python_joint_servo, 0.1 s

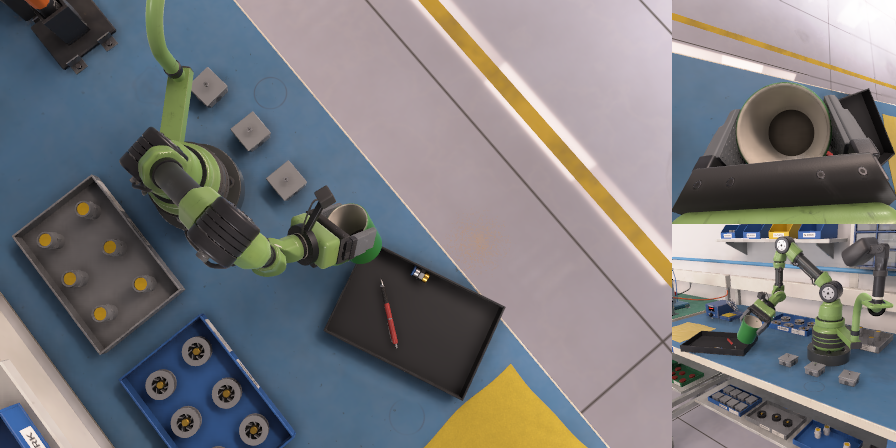R joints 35 44 134 -50 -63 -19, 313 -57 142, 70 41 -58, 71 -49 51, 78. Camera 302 -154 1052, -2 11 -99, 99 10 -1
arm.servo_j([0.607, 0.761, 2.337, -0.869, -1.095, -0.335])
arm.gripper.move(0.078)

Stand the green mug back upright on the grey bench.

arm.servo_j([0.622, 0.822, 2.445, -0.950, -1.117, -0.058])
arm.gripper.move(0.068)
